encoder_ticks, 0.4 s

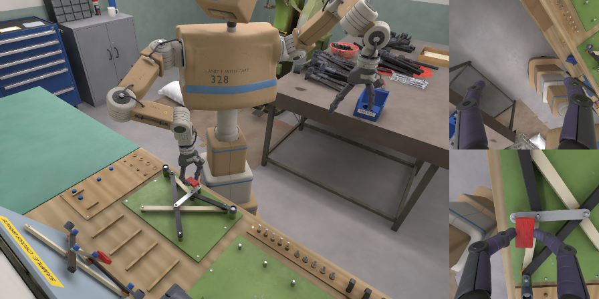R joints 74 38 -105 120 -68 -29 -136, 297 -219 75, 11 8 -99, 54 -84 0, 24, tips 0 -20 145, 0 21 146. L joints 142 14 -146 71 -75 58 -142, 446 309 445, 0 0 -100, 0 -100 0, 126, tips 0 75 146, 0 -74 147. Torso joints 606. Base. Camera 1147 -311 900, -76 20 -61, 24 97 3
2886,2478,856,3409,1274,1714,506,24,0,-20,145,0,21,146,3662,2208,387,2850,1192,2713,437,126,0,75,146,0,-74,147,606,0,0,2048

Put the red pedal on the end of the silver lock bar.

2900,2419,844,3380,1282,1730,476,9,0,1,136,0,-10,132,3662,2209,387,2851,1192,2712,437,126,0,75,146,0,-74,147,606,0,0,2048
